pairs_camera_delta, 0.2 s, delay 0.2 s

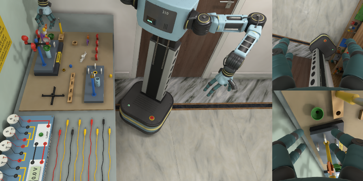R -604 -443 1532, -11 76 65, 98 19 -5, 55, tips 19 -36 131, 19 35 131, -19 36 131, -19 -35 131. L 447 -6 1249, -9 61 79, -94 21 -26, 112, tips 19 66 131, 19 -66 131, -19 -66 131, -19 66 131. Base. Camera 1139, 8 -61 -79

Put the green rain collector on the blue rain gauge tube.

R: position x=-8 y=+38 z=+53 rotation rx=+0.3 ry=-0.2 rz=+0.6 grip=+1 thumb thumb_x=+0 thumb_y=-1 thumb_z=+0 index index_x=+0 index_y=+0 index_z=+0 middle middle_x=+0 middle_y=+0 middle_z=+0 ring ring_x=+0 ring_y=+0 ring_z=+0 | L: position x=+0 y=+0 z=+0 rotation rx=+0.1 ry=+0.0 rz=+0.0 | base forward=+0 left=+0 turn_left=+0.0
